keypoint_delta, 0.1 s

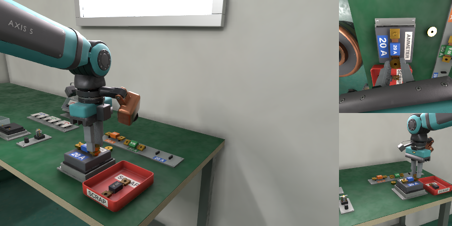R -189 273 551, 0 100 0, 34 0 94, 23. Camera 359, 1 31 95, 100 -4 0

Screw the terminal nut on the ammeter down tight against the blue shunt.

R500500501498500527500500470
